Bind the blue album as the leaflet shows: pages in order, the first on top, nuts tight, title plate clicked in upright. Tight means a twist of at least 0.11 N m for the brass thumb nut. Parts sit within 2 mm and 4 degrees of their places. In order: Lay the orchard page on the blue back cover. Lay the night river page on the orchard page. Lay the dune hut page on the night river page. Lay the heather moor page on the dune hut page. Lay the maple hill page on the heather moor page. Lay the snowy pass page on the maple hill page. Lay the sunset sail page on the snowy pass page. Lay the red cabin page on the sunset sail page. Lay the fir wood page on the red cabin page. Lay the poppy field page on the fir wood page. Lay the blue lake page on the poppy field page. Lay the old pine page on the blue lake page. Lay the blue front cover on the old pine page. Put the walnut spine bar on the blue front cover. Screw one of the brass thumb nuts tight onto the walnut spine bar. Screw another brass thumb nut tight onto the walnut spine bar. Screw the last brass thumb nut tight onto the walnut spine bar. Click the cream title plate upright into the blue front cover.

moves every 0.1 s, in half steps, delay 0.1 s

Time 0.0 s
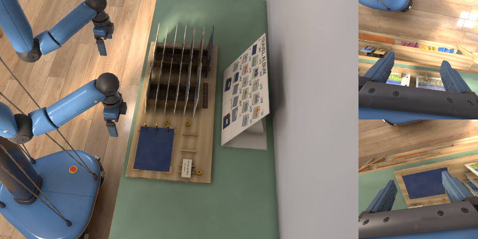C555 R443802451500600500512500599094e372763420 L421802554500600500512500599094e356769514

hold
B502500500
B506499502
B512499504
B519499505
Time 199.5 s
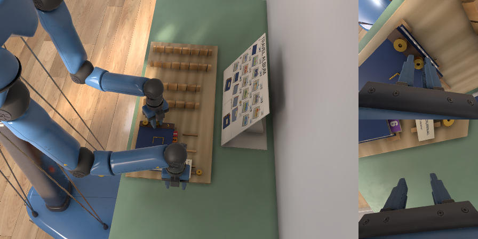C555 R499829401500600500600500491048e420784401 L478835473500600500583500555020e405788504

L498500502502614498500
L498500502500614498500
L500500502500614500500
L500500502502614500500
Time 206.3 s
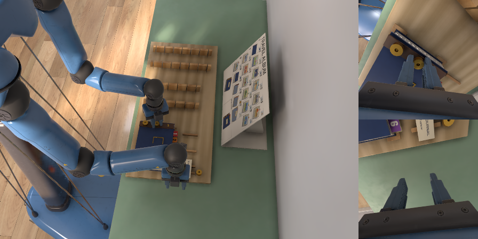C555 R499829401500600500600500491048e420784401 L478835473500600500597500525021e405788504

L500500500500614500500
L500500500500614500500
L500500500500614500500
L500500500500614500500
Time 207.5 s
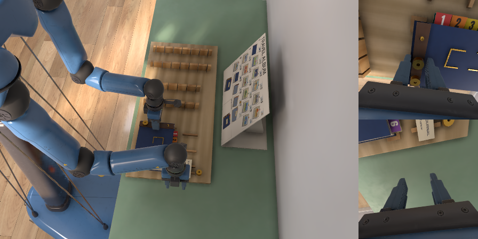C555 R499829401500600500600500491048e420784401 L478835473500600500487500401031e405788504

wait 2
L498498500500452500500
L498498502500402500500
L500500502500386500500
L500500500500386500500
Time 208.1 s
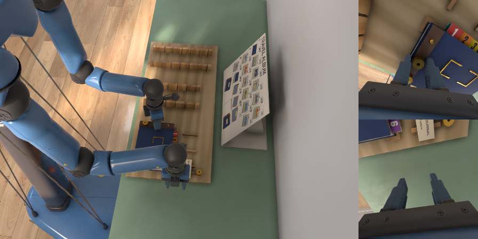C555 R499829401500600500600500491048e420784401 L478835473500600500524500403031e405788504

L500500500500386500500
L500498500500386500500
L498498500500386500500
L498500500500386500500
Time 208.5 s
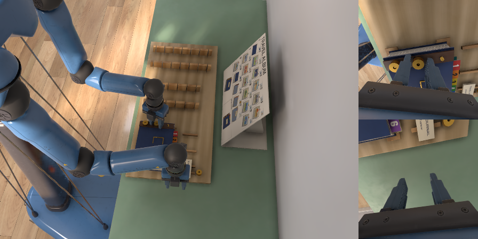C555 R499829401500600500600500491048e420784401 L478835473500600500590500457031e405788504

L500500500500386500500
L500500500500386500500
L500498500500386500500
L498500500500386500500
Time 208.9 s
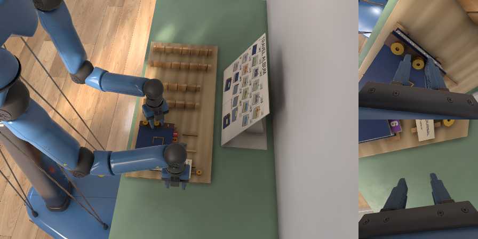C555 R499829401500600500600500491048e420784401 L478835473500600500586500551031e405788504

L498500500500384500500
L500500500500386500500
L500498500500386500500
L500498500498386500500
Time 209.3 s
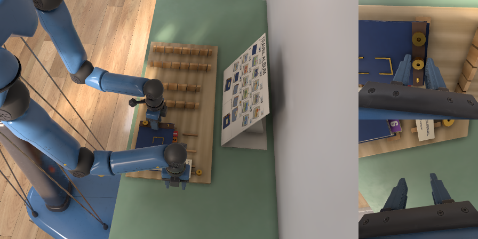C555 R499829401500600500600500491048e420784401 L477835473500600500525500597031e405788504

L500500500498386498500
L500500500500386500500
L498498500500386500500
L500498500500386500500
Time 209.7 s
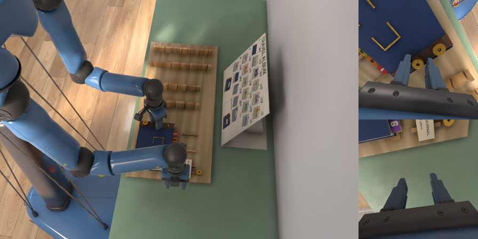C555 R499829401500600500600500491048e420784401 L478835473500600500433500574031e404788504

L500500500500386500500
L500500500500386500500
L500500500498386500500
L500498500498386500500
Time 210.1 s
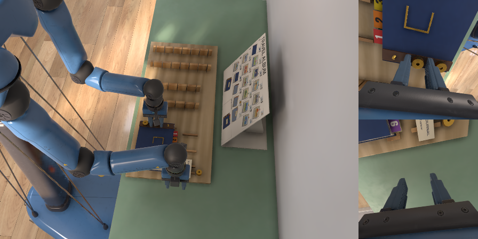C555 R499829401500600500600500491048e420784401 L477835473500600501400500506031e405788504

L500498500500386500500
L500500500500394500469
L500500500500434500500
L500500500500476500500
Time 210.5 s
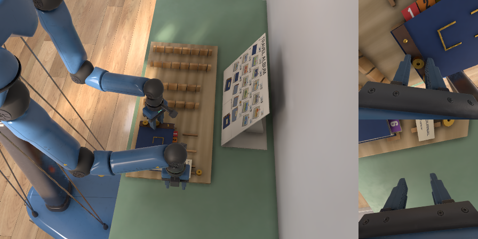C555 R499829401500600500600500491048e420784401 L478835473500600500430500428031e405788504

hold
hold
hold
hold
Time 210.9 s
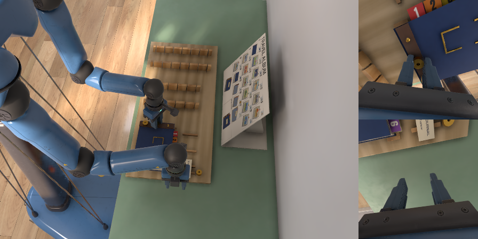C555 R499829401500600500600500491048e420784401 L478835473500600500438500421022e405788504

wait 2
L500498500500550500500
L500498500500598500500
L498500500500612500500
L498500500500614500500
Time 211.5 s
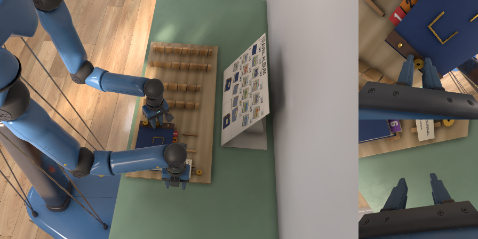C555 R499829401500600500600500491048e420784401 L478835473500600500414500449022e405788504

L498500500500614500500
L498500500500614500500
L498500500500614500500
L498500500500614500500
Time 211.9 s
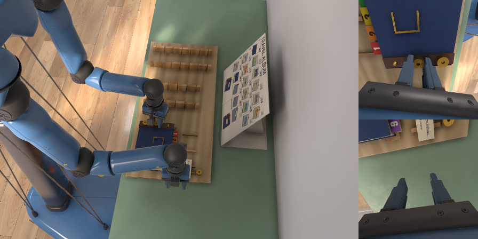C555 R499829401500600500600500491048e420784401 L478835473500600500406500534022e405788504

L498500500500614500500
L498500500500614500500
L498500500500614500500
L498500502500614500500
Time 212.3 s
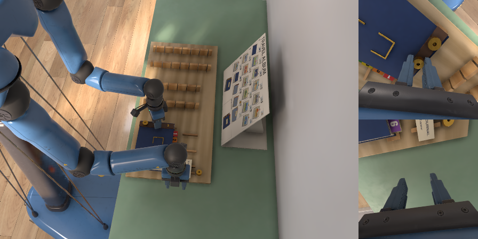C555 R499829401500600500600500491048e420784401 L478835473500600500466500594022e405788504

L498500502500616500500
L498500502500614500500
L498500502500614500500
L498500502500614500500
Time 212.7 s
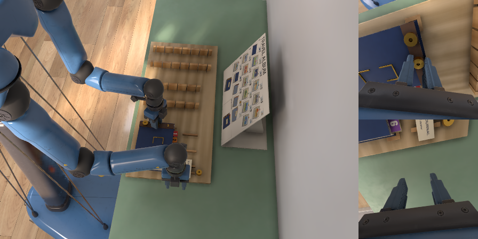C555 R499829401500600500600500491048e420784401 L478835473500600500561500580022e405788504

L498500502500614500500
L498500502500614500500
L498500502500614500500
L500500502500614500500
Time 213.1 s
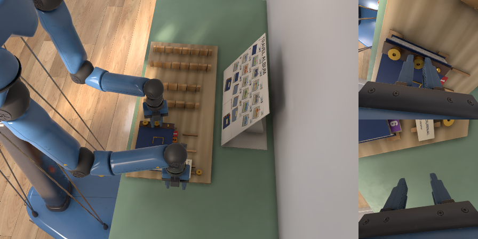C555 R499829401500600500600500491048e420784401 L478835473500600500600500504022e405788504

L500500502500614500500
L500500502500614498500
L500500502500614498500
L500500502500614500500
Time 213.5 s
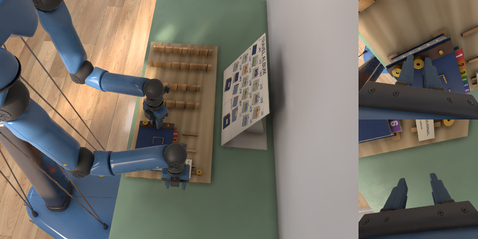C555 R499829401500600500600500491048e420784401 L478835473500600500566500425022e405788504

L500500500500614500500
L500500500500606500510
L500500500500568500500
L500500500500524500500
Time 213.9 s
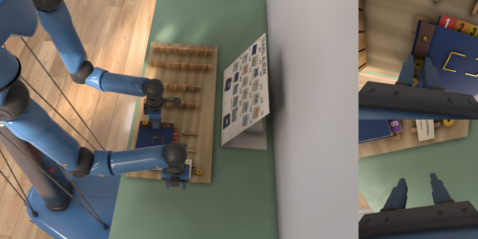C555 R499829401500600500600500491048e420784401 L478835473500600500498500400022e405788504

hold
hold
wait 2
L500498502500452498500
L500498502500402498500
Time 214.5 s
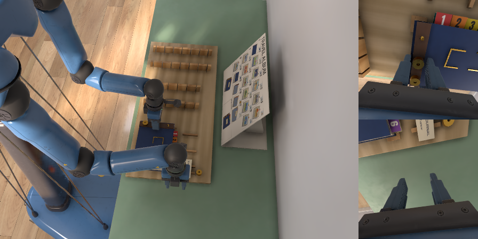C555 R499829401500600500600500491048e420784401 L478835473500600500487500401032e405788504

L500500500500386500500
L500500500500386500500
L500500500500386500500
L498500500500386500500
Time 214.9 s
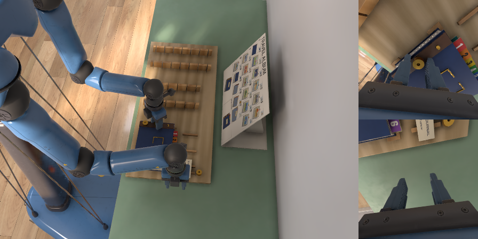C555 R499829401500600500600500491048e420784401 L478835473500600500563500422032e405788504

L498500500498386500500
L500498500498386500500
L500498500500386500500
L500500500500386500500
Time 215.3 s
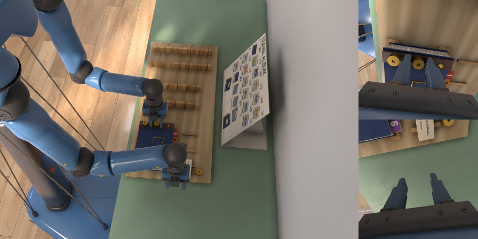C555 R499829401500600500600500491048e420784401 L477835473500600500600500499032e404788504

L500500500500386500500
L498500500500384500500
L498500500500386500500
L500500500498386500500
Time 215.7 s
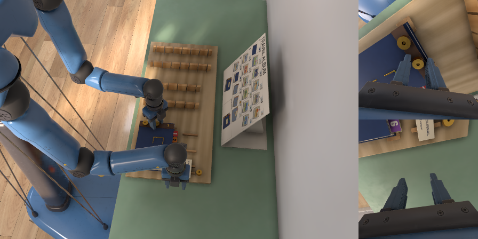C555 R499829401500600500600500491048e420784401 L477835473500600501563499577032e404788504

L500498500498386500500
L500498500500386500500
L500500500500386500500
L500500500500394500468
